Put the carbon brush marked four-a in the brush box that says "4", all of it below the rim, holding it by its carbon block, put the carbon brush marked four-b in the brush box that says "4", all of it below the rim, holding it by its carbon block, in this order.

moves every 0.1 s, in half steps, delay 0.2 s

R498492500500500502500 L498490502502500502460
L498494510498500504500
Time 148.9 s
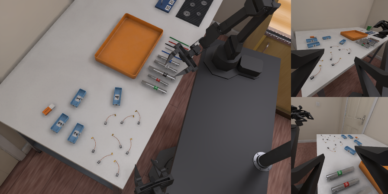C564 R548768414422524443438470572066 L516769304455526585589509544066

L497498520492502506500
L496502534486504507500
L498508544482504505500
L498512550476502505500
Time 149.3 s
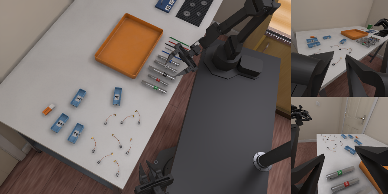C564 R548769414422524443438470572066 L516769305455528585589512544026

L497516556470502505500
L499518566466502502500
L500522574462506500500
L502522584464512494500
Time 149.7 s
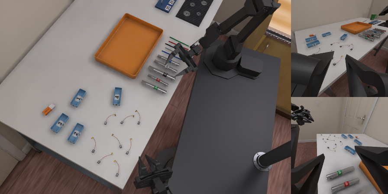C564 R548769414422524443438470572066 L516772311455539580589521540026

L500524590467516486500
L497524596471520481500
L493524596473522479500
L489524594475526477500
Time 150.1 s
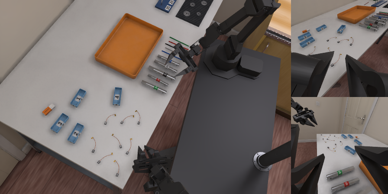C564 R548769414422524443438470572066 L516777323461557573592526528026

L488522592479528477500
L489518594485532475500
L490518592491534474500
L490520586499534474500
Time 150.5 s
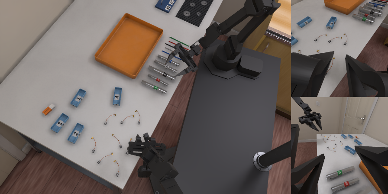C564 R548769414422524443438470572066 L515782335477570568597519513026

L488522582507532472500
L488526576513528475500
L489532570517524477500
L491536560515518483500
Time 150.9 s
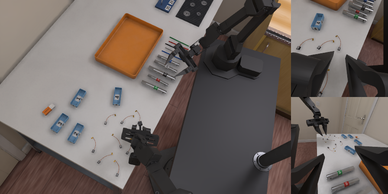C564 R548769414422524443438470572066 L515787350503574567600504491026

L496538548509510488500
R496490500498500504500 L498532536504504494500
L499520526
L499508520
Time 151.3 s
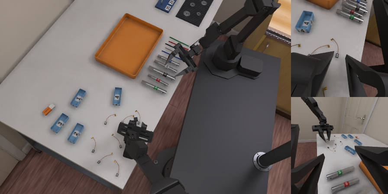C564 R548769414422524443438470572066 L514795357516570570598495481026

L499496516502500502500
hold
hold
hold
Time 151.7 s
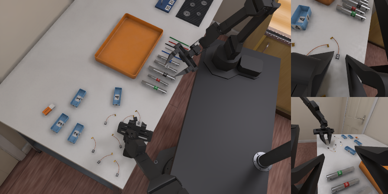C564 R548768414422524443438470572066 L514799359517570569598494481026

L498488510
L497492512
L497498514
L495506516502500502500
L495512518500500502500
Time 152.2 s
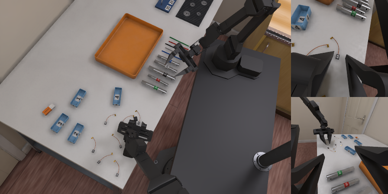C564 R548768414422524443438470572066 L514799359517570569598495481026

L497512518
L497510518500500502500
L497504516500500502500
L497500514
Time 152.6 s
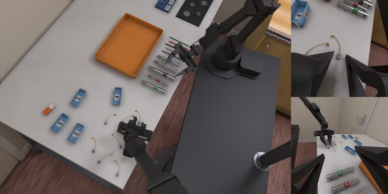C564 R548768414422524443438470572066 L514802360517571568598494481026

hold
hold
hold
hold
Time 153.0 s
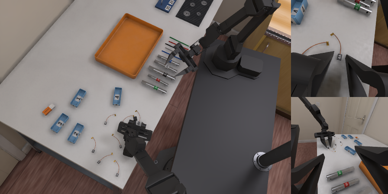C564 R548768414422524443438470572066 L514805361517572567598494481026

L498486510504500502474
hold
hold
hold
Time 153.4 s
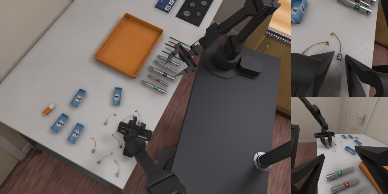C564 R548768414422524443438470572066 L514805361517572567598494481024

hold
hold
L495458516508500502500
L493430520512500503500
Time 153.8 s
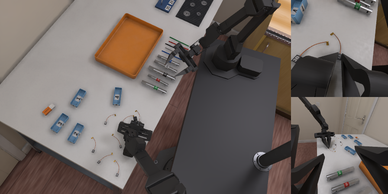C564 R548768414422524443438470572066 L514805361517572567598494481008

L491402524516500503500
L487374527520500503500
L482346531524500505500
L480336535524500505500
L472354547520498507500
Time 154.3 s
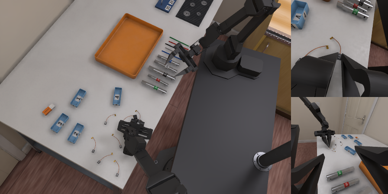C564 R548768414422524443438470572066 L514800362518571568598493481008

L459382562515496511500
L442410579513490519500
L428438591511486525500
L421468598509482526500
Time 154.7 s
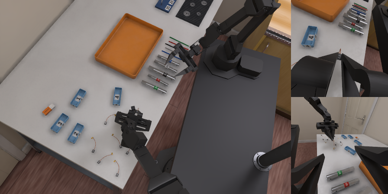C564 R548768414422524443438470572066 L510784368516566573598496483008

L417478600509480526500
L423482592509480526500
L432488581509482524500
L449498564505486520500
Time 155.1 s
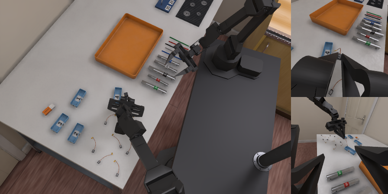C564 R548768414422524443438470572066 L498781382501565576599508493008

L466506546499492514500
L480508531498496510500
L493502520498498506500
L497494512
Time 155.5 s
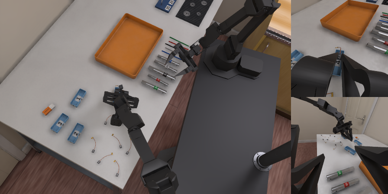C564 R548768414422524443438470572066 L490784391489565575599516501008

L500486510502500504500
hold
hold
hold
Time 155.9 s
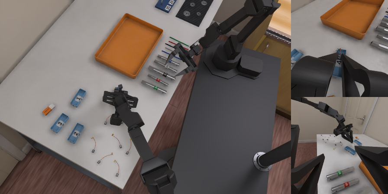C564 R548768414422524443438470572066 L489787392487567573598518501008

hold
hold
hold
R498492500 L504478504506500500500
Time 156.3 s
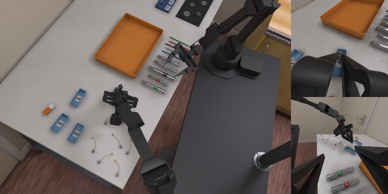C564 R548768414422524443438470572066 L489787392487567573598518501008

L506484504506502498500
L508498504502502498500
L506508504498502498500
L500520498494500500500
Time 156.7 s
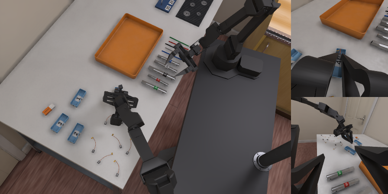C564 R548768414422524443438470572066 L490788392488567574599517500008

L496522494490500500500
L489512489488498501500
L483506485488498501500
L479504481488496503500
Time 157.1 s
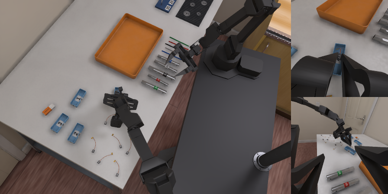C564 R548768414422524443438470572066 L490794391489571570599516499008

L477504479488496503500
L483506485488496503500
L488506491488498503500
L494506500490498504500
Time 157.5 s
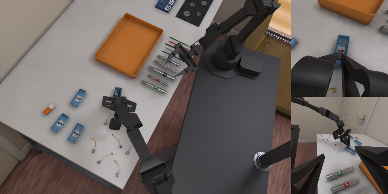C564 R548768414422524443438470572066 L488798387488577563599516499008

L498504504
L502498508496500502500
L502494510
L502488510500500502500
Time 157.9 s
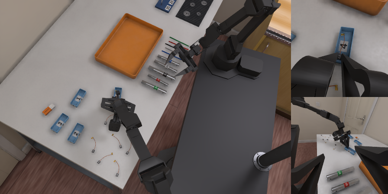C564 R548768414422524443438470572066 L487802385487581557599516500008

hold
L502482510
hold
hold
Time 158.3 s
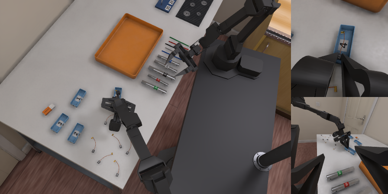C564 R548768414422524443438470572066 L487804386487582556599516499008

hold
L502482508504500502510
L502482508504500502505
hold
hold
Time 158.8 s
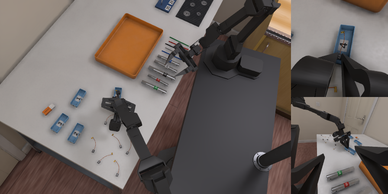C564 R548768414422524443438470572066 L487804386487582555599516499010

hold
L500482506
hold
hold
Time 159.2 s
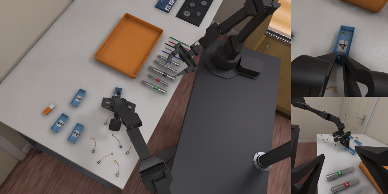C564 R548768414422524443438470572066 L487804386487582556599516499013

L502444508506502502500
L506408508510502504500
L508382498512504501500
L511364485514506497500
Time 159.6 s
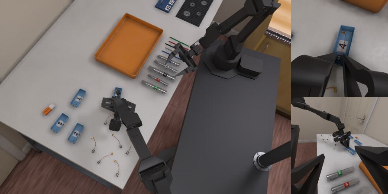C564 R548768414422524443438470572066 L487804386487582556599516499012

L508362464521508487500
L501380440525506479500
L494402416533502474500
L493416400538494470500
